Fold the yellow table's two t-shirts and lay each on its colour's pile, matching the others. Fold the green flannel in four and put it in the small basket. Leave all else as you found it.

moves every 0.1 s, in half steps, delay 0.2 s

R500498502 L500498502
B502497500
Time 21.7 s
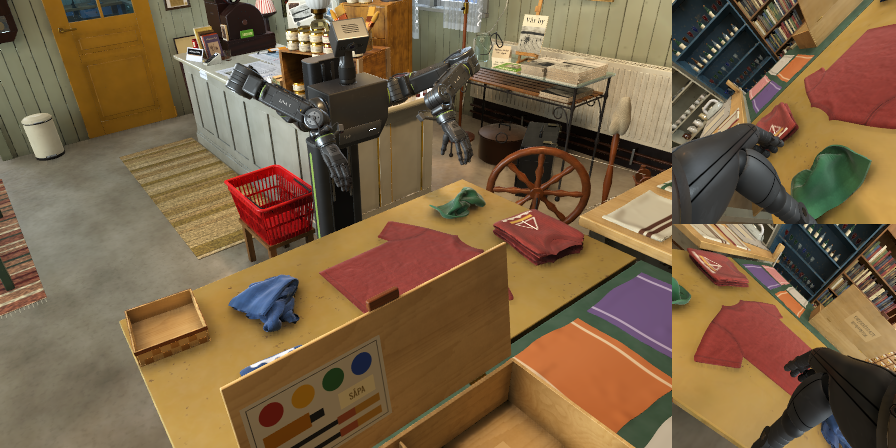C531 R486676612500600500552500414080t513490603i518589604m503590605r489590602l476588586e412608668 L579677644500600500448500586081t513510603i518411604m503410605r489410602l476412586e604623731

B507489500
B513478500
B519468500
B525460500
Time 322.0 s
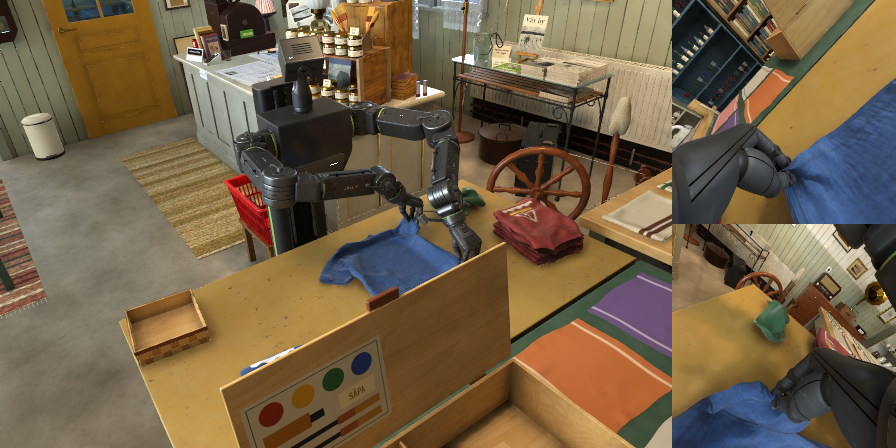C531 R538704592505600502591494541000t513533604i519542606m503540606r490538602l477540592e446649556 L567710539503600502449500586000t511467604i519458605m502457606r490461602l477461592e565647631

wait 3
R498500502
R500500502
hold
hold
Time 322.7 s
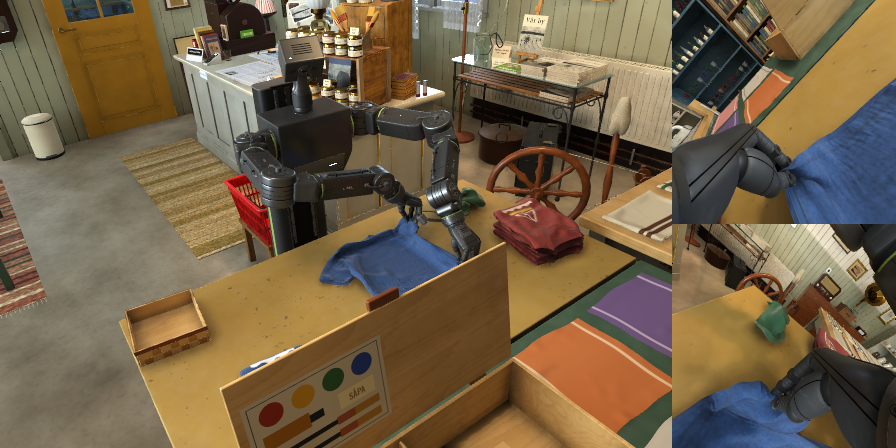C531 R537703592505600502591494541000t513533604i519542606m503540606r490538602l477540592e445649556 L567710539503600502449500586000t511467604i519458605m502457606r490461602l477461592e564647631

hold
R490496498502502496500 L494494498502500498500
R480490491502502494500 L488492496502500496500
R474488487504500492500 L484490493502500494500
R472488487504500490500 L484490493504500492500
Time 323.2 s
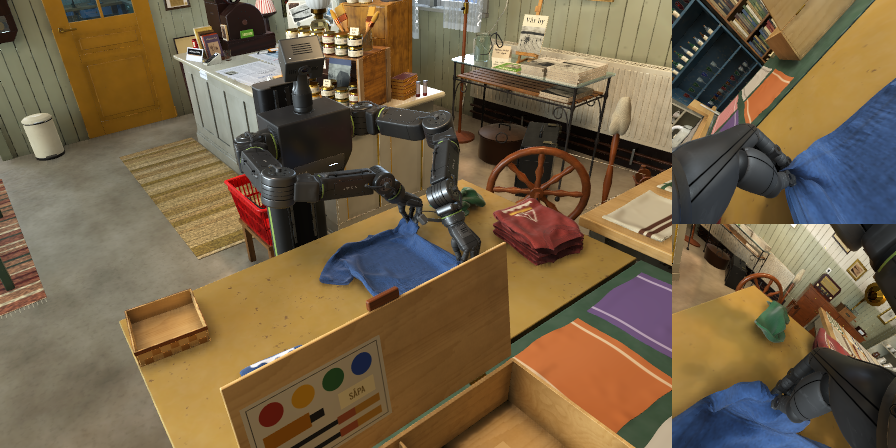C531 R537703592506600503591494541000t513533604i519542606m503540606r490538602l477540592e445649555 L567710539504600502449500586000t511467604i519458605m502457606r490461602l477461592e564647631

R472490487504500490500 L484492493504500492500
R470490485504500490500 L482492491504500494500
R469492483504500490500 L482494491504500494500
R467496481504500490500 L478496491504500492500e475492475
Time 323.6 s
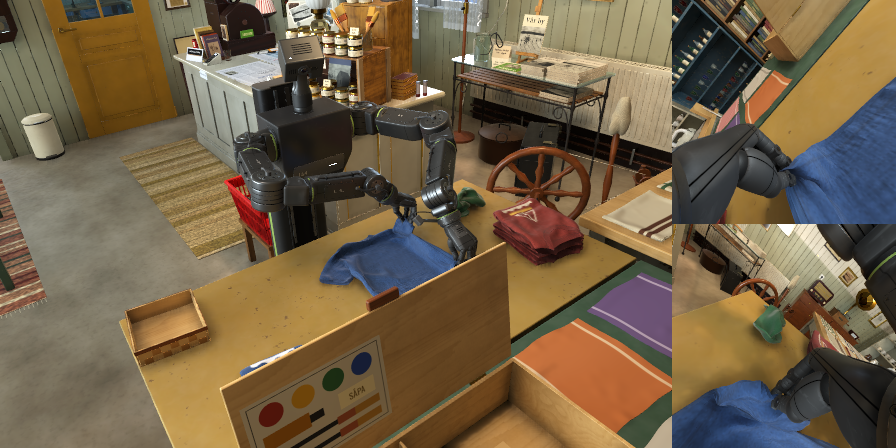C531 R533701590511599505591488540000t513533604i519542606m503540606r490538602l477540592e438650553 L564708537508600504449500586000t511467604i519458605m502457606r490461602l477461592e562646628

R465500481504500488500 L478498489504500490500
R463502479506500488500 L476498489504500490500
R459504479506500488500 L476500489506500490500
R459506479506500486500 L476500489506500490500
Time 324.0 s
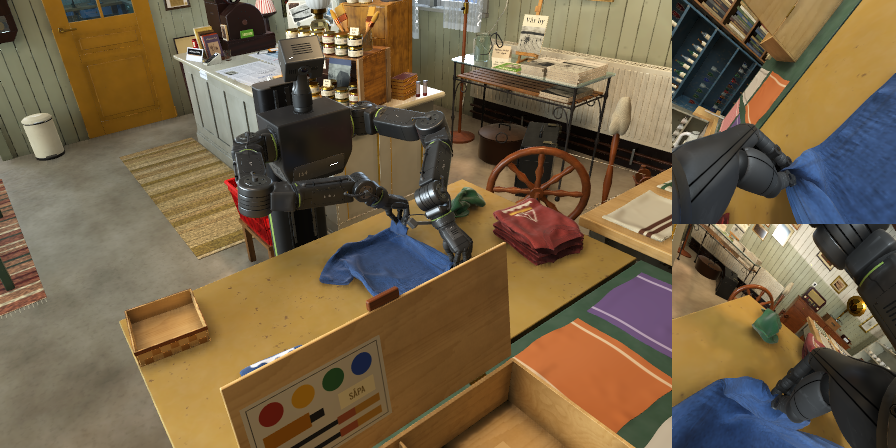C531 R529701587517598507590482540000t513533604i519542606m503540606r490538602l477540592e429653551 L562708536511599507449500586000t511467604i519458605m502457606r490461602l477461592e558644625

R461508479506500486500 L476502489506500490500
R461512481506500486500 L476504489504500490500
R463516481506500486500 L478506489504500490500
R465520481506500486500e448534506 L478508489504500490500
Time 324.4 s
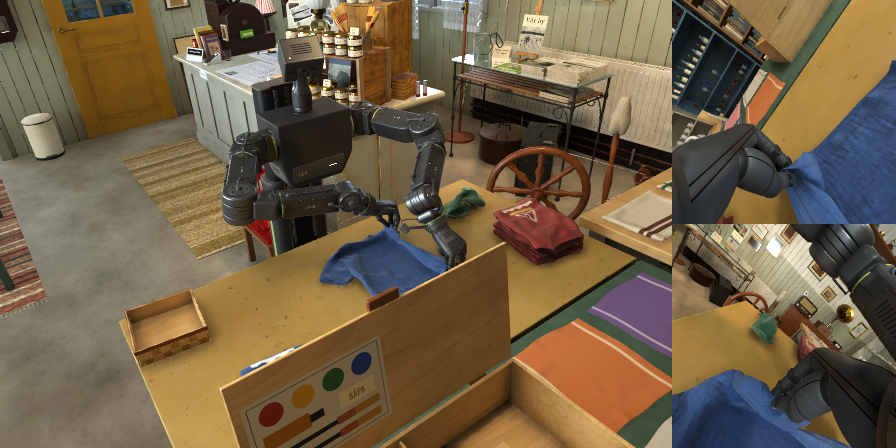C531 R521702582526596511588472539000t513534604i519542606m503540606r490538602l477540592e418657550 L557708533518598511449500586000t511467604i519458605m502457606r490461602l477461592e553645621

R469524483506500486500e454536508 L482510491506500490500
R472526487506500486500e460538511 L484512493506500490500
R478528491506500486500 L488514496506500490500
R484526493506500486500 L490514496504500490500
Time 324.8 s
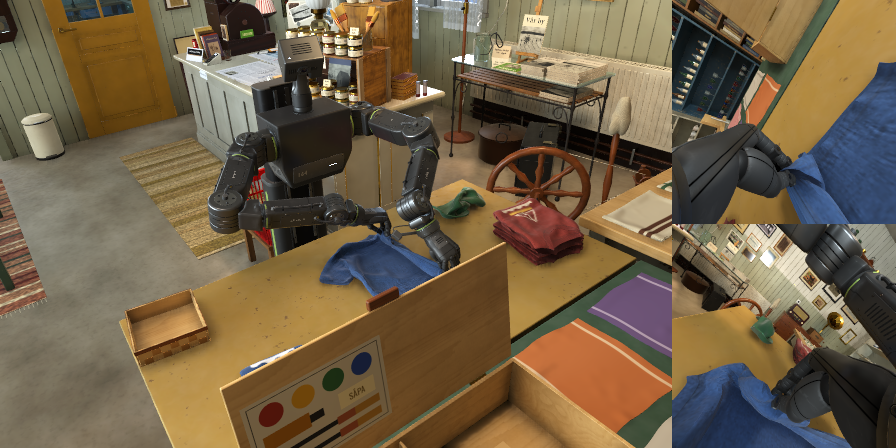C531 R515705578534593515585463538000t513534604i519542606m503540606r490538602l477540592e408663551 L554709531524596514449500586000t511467604i519458605m502457606r490461602l477461592e548646617

R488528496506500488500 L492514498504500492500
R490528496504500488500 L494512500504500492500
R492528498504500488500 L496512500504500492500
R492526498504500490500 L496512500504500492500
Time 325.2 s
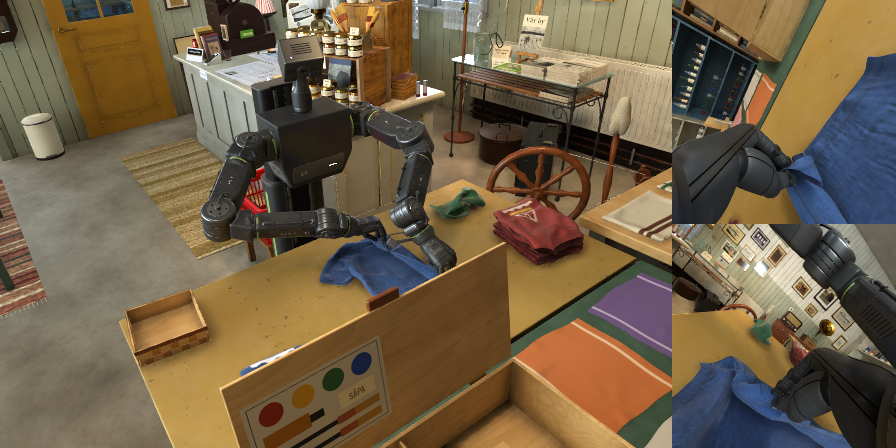C531 R512710577542589519581454536000t513534604i519542606m503540606r490538602l477540592e402671553 L552712530529594517449500586000t511467604i519458605m502457606r490461602l477461592e543648614

R496518500 L496508502
hold
R500502504500500498500 L500500504
hold
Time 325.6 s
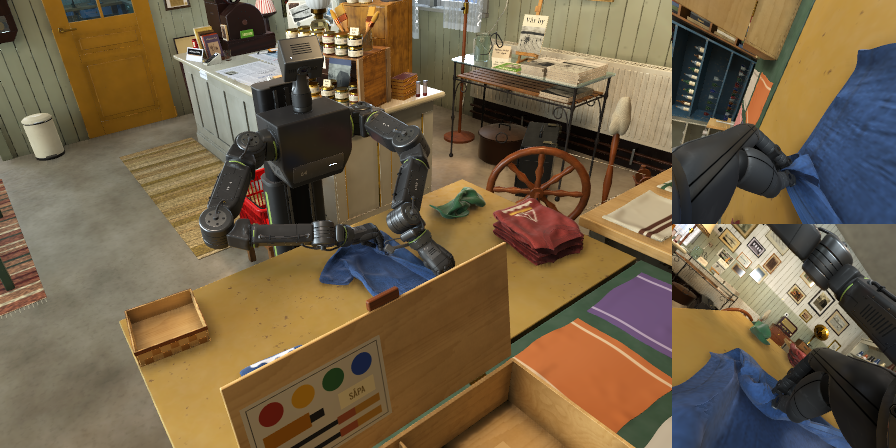C531 R510714576547586521578448535000t513534604i519542606m503540606r490538602l477540592e399678556 L552714529533592520449500586000t511467604i519458605m502457606r490461602l477461592e540650612

hold
hold
hold
hold
R502498502
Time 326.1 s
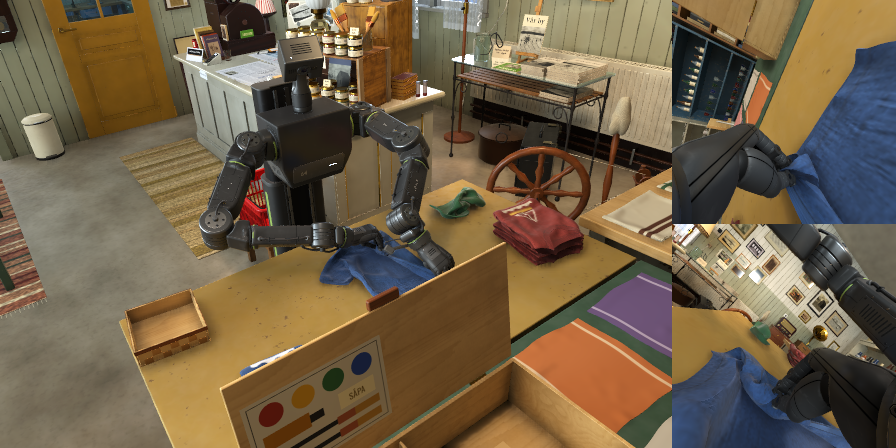C531 R510715576548585521578448535000t513534604i519542606m503540606r490538602l477540592e399679557 L551715529534592520449500586000t511467604i519458605m502457606r490461602l477461592e540651612

R504498504 L502498504
hold
hold
R500498502
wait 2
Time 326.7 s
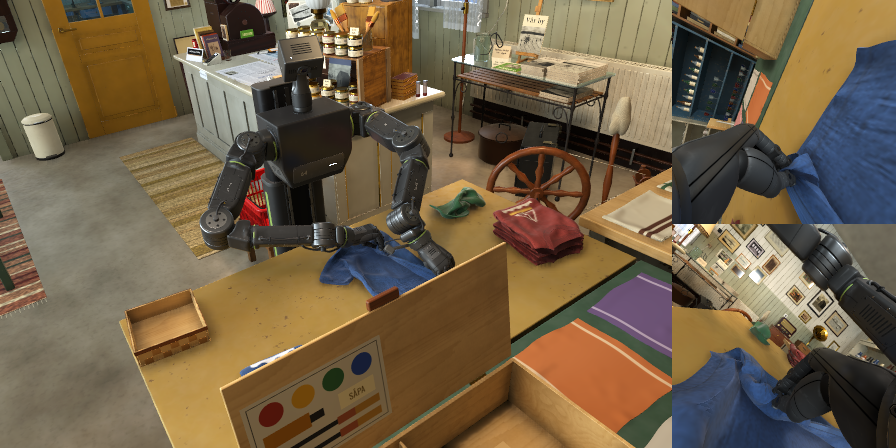C531 R511715576548585521578448535000t513534604i519542606m503540606r490538602l477540592e400679557 L552715529534592520449500586000t511467604i519458605m502457606r490461602l477461592e540650612

R498498502t505533480i497479489m501490494r500502500l499502500 L498498502t507465479i496521488m502510494r499498500l499498501
R496498502t502514493i498495497m500503498r499510501l498508501 Lt504484492i499503498m501498498r499493500l498491502
R496498500t500490500i499514500m500520501r499524502l498523501 L496496500t502509500i500485501m501485500r499479501l499478501
R494496500t500480501i500519500m500520500r500523501l500522500 L494496500t501519501i499484500m502482501r500477501l501478499
R494496498t501477502i500519499m500515499r501514499 L494496500t501523502i498481499m502484500r501485500
R494496498t500487501i500511499m500508499r501505498l502506498 L494496500t500514501i499489499r501493499
